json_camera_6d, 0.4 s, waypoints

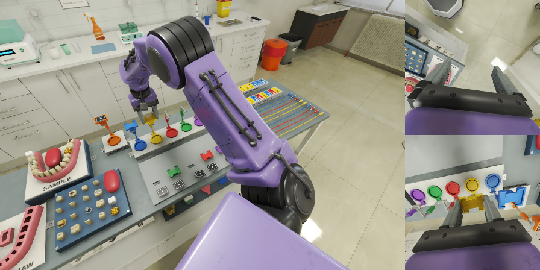R -222 -72 714, 0 64 77, -87 38 -32, 48. L -533 380 75, 0 66 75, -61 59 -53, 94. Base. Head -53 48. Camera 650, 0 -67 -75
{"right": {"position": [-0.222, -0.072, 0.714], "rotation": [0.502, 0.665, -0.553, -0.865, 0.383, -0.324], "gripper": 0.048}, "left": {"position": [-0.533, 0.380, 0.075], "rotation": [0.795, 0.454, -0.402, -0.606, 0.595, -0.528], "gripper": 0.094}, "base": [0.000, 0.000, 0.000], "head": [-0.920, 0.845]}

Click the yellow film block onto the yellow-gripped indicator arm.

{"right": {"position": [-0.221, -0.078, 0.706], "rotation": [0.502, 0.654, -0.565, -0.865, 0.382, -0.325], "gripper": 0.035}, "left": {"position": [-0.535, 0.376, 0.077], "rotation": [0.795, 0.451, -0.405, -0.606, 0.593, -0.529], "gripper": 0.094}, "base": [0.000, 0.000, 0.000], "head": [-0.919, 0.845]}
